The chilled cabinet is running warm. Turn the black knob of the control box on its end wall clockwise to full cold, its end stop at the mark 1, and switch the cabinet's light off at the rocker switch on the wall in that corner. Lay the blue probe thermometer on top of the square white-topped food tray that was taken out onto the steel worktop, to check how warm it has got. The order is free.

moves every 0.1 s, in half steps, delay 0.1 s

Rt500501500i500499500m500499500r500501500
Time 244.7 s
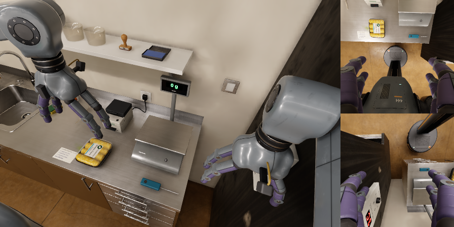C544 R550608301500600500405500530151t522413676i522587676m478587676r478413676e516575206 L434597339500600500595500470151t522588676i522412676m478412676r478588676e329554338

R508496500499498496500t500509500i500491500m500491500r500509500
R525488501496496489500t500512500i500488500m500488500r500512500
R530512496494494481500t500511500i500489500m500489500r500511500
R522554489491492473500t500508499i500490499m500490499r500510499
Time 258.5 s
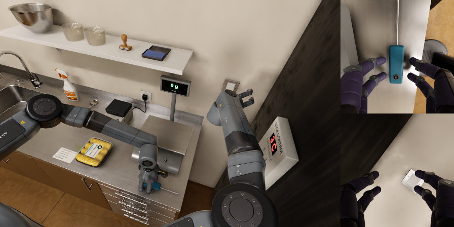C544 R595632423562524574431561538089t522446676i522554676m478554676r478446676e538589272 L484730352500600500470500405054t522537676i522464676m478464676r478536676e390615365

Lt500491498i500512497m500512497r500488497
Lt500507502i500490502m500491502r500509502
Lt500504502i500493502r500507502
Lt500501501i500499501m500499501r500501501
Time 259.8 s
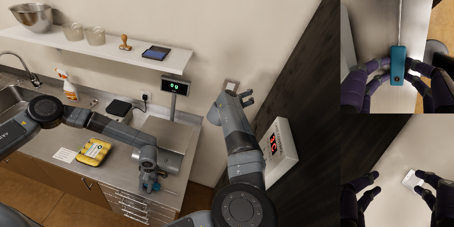C544 R595632423562524574431561538089t522446676i522554676m478554676r478446676e538589272 L484731352500600500470500405033t522527675i522475675m478474675r478526675e390616365

L481458508
L457446521
L433442532
L418446541e417454523
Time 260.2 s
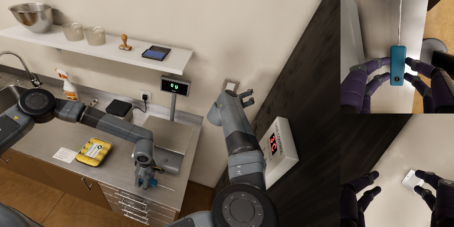C544 R595632423562524575431561538089t522446676i522554676m478554676r478446676e538589272 L478722355501600500470500405033t522527675i522475675m478474675r478526675e384611367

L411456542e412456518
L407466543
L407472545
L407476547
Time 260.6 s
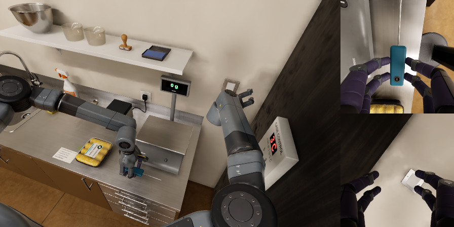C544 R595632423562524575431561538089t522446676i522554676m478554676r478446676e538589272 L458713364501600500470501405033t522527675i522475675m478474675r478526675e365601371

L405480546e406480500
L403482546e409484496
L403486546e409490492
L403488546e410496487
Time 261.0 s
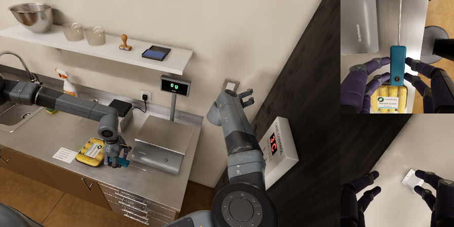C544 R595632423562524575431561538089t522446676i522554676m478554676r478446676e538589272 L438709374501600500470501405033t522527675i522475675m478474675r478526675e343597372

L403490546e409504484
L405492546e400524481
L405496547e406530478
L403500546e411534473
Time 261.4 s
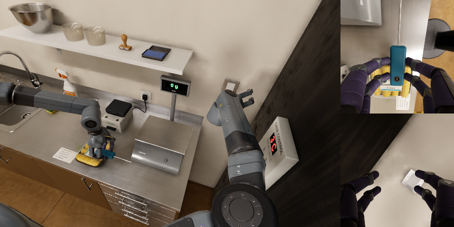C544 R595632423562524575431561538089t522446676i522554676m478554676r478446676e538589272 L417707385501600500470500405033t522527675i522475675m478474675r478526675e322599368

L403502546e412540469
L407510545e426532468
L414514542e441528469
L435516531e452532475
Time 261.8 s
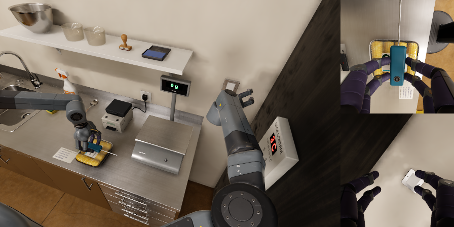C544 R594632423562524575431562538089t522446676i522554676m478554676r478446676e538589272 L396708395501600500470500405033t522527675i522475675m478474675r478526675e303607362

L457514521e470526484
L480508512
L495502503
hold
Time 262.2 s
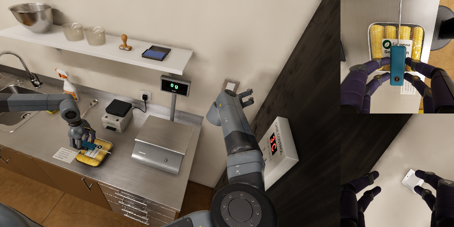C544 R594632423562524574431562538089t522446676i522554676m478554676r478446676e538589272 L387711399501600500470500405033t522527675i522475675m478474675r478526675e295612357

hold
L502514500
L502528500
L500530500
